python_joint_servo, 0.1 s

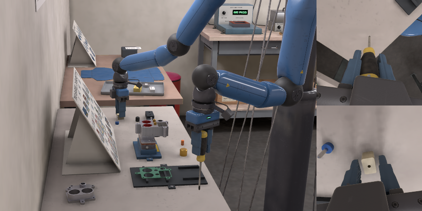R joints 57 26 47 0 -73 -55, 344 -623 28, 0 0 -100, -4 -100 0, 34. L joints 0 -1 112 0 -110 -78, 420 216 177, 0 0 -100, -98 -20 0, 29. Torso joints 845. Base. Camera 1160 1408 746, -42 -86 -30, -90 44 2
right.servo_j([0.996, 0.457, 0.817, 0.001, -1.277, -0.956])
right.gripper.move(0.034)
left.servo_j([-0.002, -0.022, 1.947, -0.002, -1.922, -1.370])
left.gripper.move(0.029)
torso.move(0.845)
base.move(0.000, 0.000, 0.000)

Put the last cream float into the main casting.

right.servo_j([0.995, 0.456, 0.819, 0.001, -1.277, -0.955])
right.gripper.move(0.032)
left.servo_j([-0.001, -0.023, 1.948, -0.002, -1.923, -1.370])
left.gripper.move(0.000)
